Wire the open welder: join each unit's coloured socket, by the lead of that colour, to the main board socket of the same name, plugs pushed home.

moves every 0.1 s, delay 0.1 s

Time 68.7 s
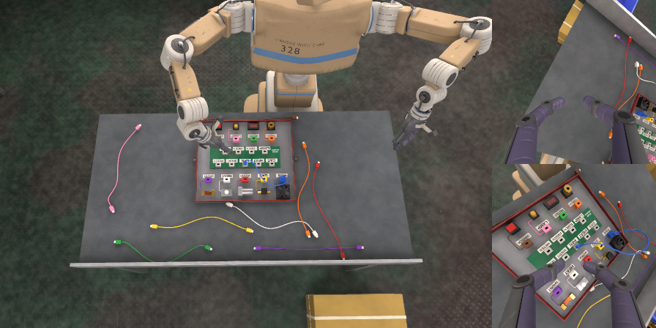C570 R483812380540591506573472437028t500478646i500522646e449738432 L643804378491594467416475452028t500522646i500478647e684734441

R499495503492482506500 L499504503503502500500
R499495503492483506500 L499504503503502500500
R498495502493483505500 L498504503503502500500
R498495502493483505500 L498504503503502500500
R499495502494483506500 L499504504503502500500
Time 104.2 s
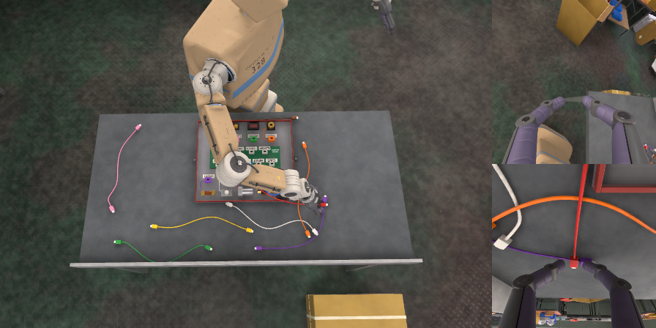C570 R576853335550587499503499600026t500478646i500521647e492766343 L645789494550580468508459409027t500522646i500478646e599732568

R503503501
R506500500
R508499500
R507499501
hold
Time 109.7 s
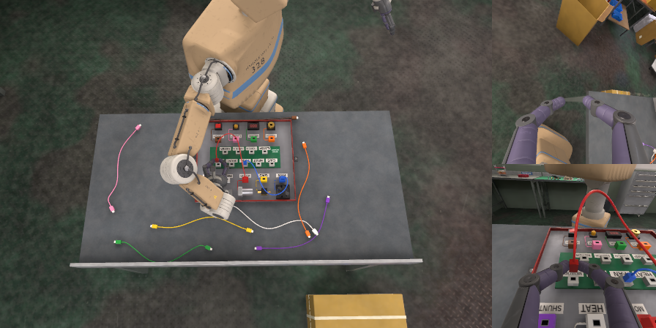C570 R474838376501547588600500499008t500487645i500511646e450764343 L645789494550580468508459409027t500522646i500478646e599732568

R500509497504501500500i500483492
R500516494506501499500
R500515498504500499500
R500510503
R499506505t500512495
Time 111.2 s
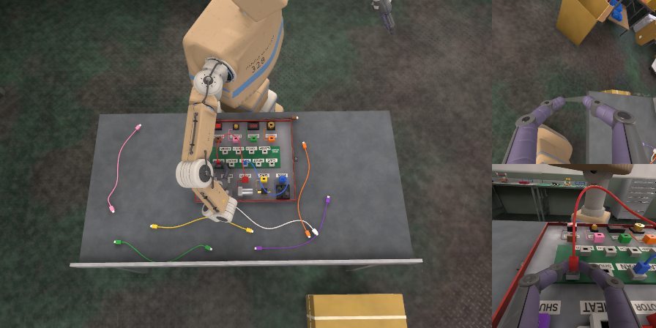C570 R474849377502540591600500498008t500487645i500511646e462771341 L645789495550580468508459409027t500522646i500478646e599732568

Rt500525486i500464476
R499503498i500464477
hold
hold
hold
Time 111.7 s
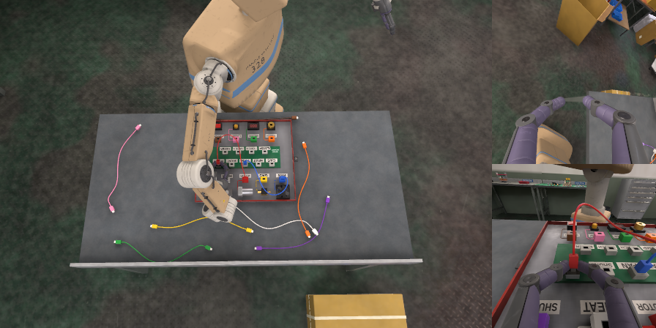C570 R474849377502540591600500498007t500487645i500511646e462771341 L645789495550580468508459409027t500522646i500478646e599732568

hold
hold
hold
hold
hold
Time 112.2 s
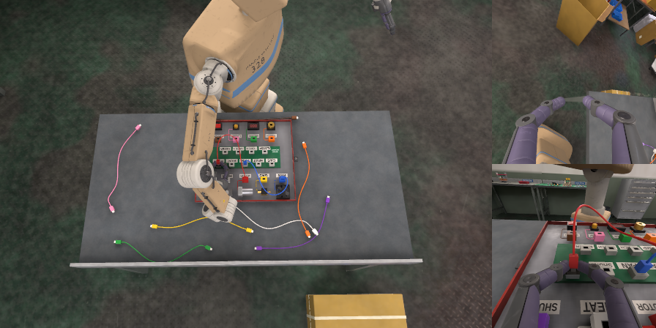C570 R474849377502540591600500498007t500487645i500511646e462771341 L645789495550580468508459409027t500522646i500478646e599732568

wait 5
R501489496499501500500
R505476492498503499500
R513469485497509497500t500523488i500467480
R521469478496514495500i500466478
R526475470494517495500t500525487i500464477
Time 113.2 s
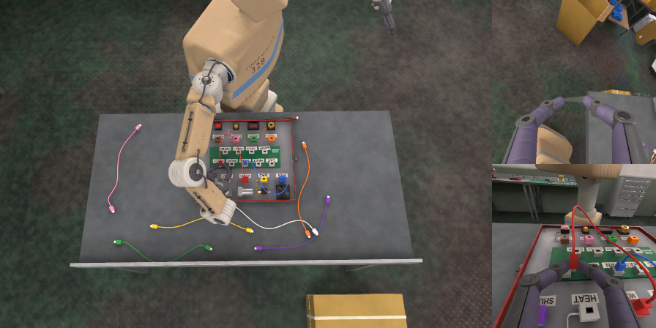C570 R480839370515545588599496486007t500487645i500511646e454765342 L645788494550580468508459409027t500522646i500478646e599732568

R526484465492516496500
R523493458489514497500
R518499455485511499500
R512503455483509502500
R507504457481507504500
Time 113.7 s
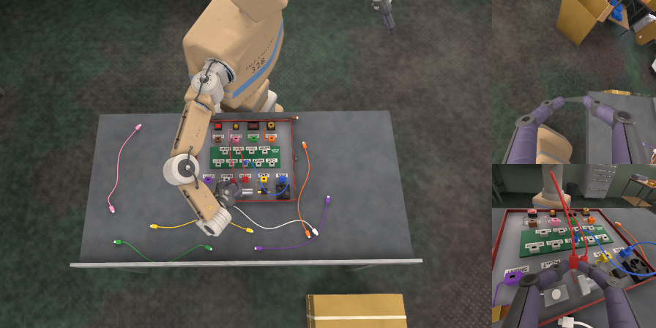C570 R491836347535562570593487466007t500487645i500511646e452762342 L645789494550580468508459409027t500522646i500478646e599732568

R503504462481504506500
R500504465481502508500
R498504468482501509500
R498504471482501509500
R498503473482500510500
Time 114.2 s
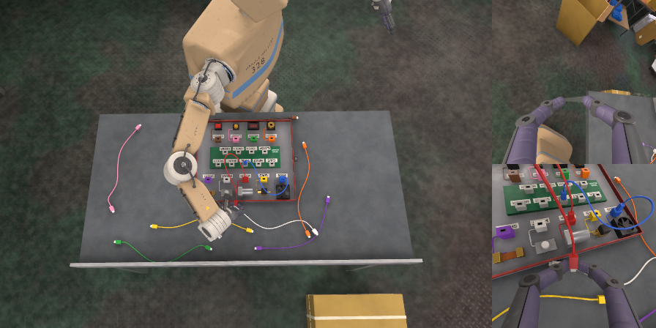C570 R491840328527585545593488466007t500487645i500511646e451760342 L645789494550580468508459409027t500522646i500478646e599732568

R499502475482500510500
R500502476482500510500
R500501477482500510500e502493501
R501501478482499510500
R502500479482499509500
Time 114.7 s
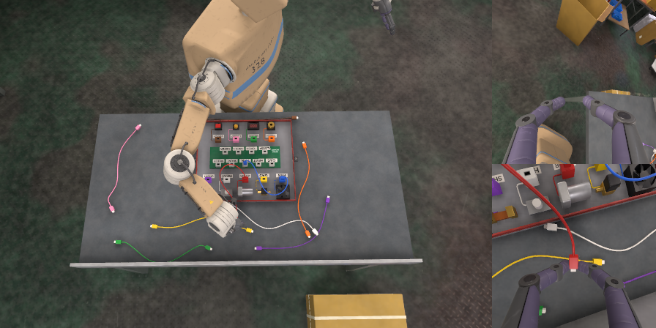C570 R491842313510598515595495470007t500487645i500511646e452757342 L645788494550580468508459409027t500522646i500478646e599732568

R502500479482500509500
R502500481483500508500t500523488i500467480
R502500484486500507500t500519491i500472485
R501499489489500506500t500513494i500480490
R500499495494500503500t500511495i500483492
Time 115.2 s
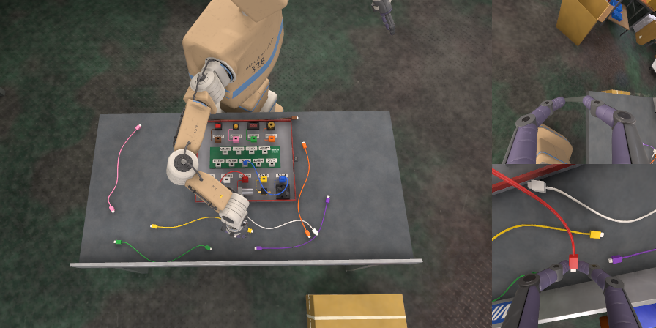C570 R492843303496599488596500471008t500487645i500511646e455756341 L645789494550580468508459409027t500522646i500478646e599732568

hold
R499498501499500500500
hold
hold
hold
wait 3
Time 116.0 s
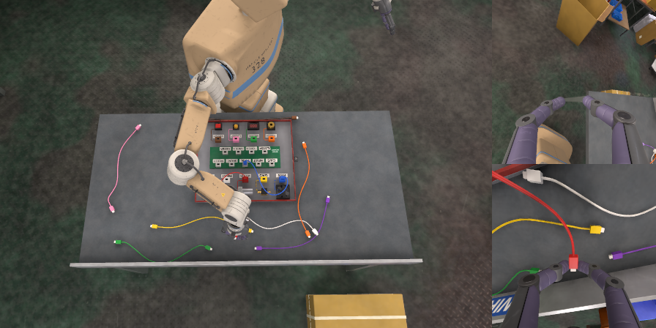C570 R492843302496599485596500471008t500486645i500511646e454756341 L645789494550580468508459409027t500522646i500478646e599732568

hold
R500510502
R500521502
R499523501t500513495i500481491
R499519501t500516493i500477488
R499513501t500515494i500479490
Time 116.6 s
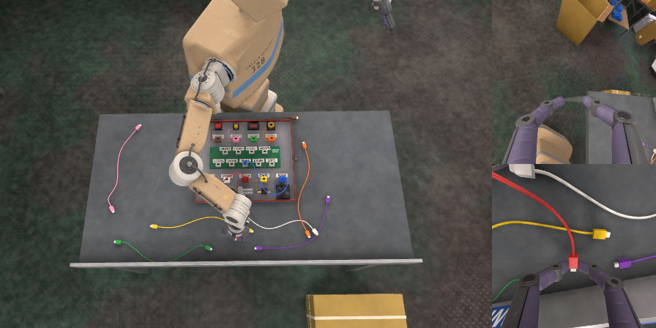C570 R492852302495599485596500471008t500486645i500511646e457759341 L645789494550580468508459409027t500522646i500478646e599732568

R499507501t500509497i500487495e503507500
Rt500503499i500495498
R500500502t500499500i500501500
Rt500497500i500503500
Rt500495500i500505500
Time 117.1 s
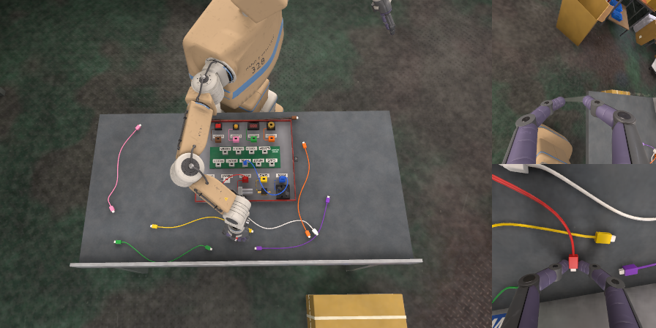C570 R492855302496599485596500471012t500484646i500513646e457760341 L645788494550580468508459409027t500522646i500478646e599733568

R499498501t500492500i500509500
Rt500495500
Ri500505500
hold
hold
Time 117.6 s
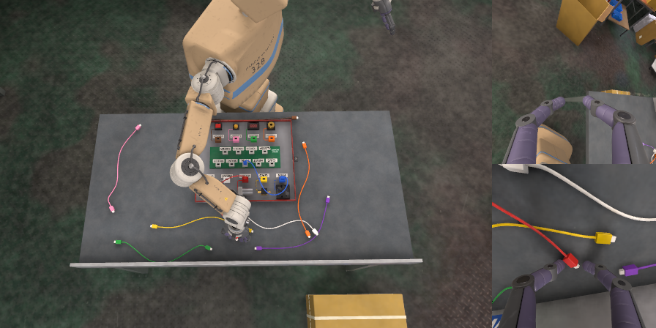C570 R492855302496599485596500471027t500478646i500521646e457760341 L645789494550580468508459409027t500522646i500478646e599733568

R500496501
R500488501
R499480501
R499473501
R499471501
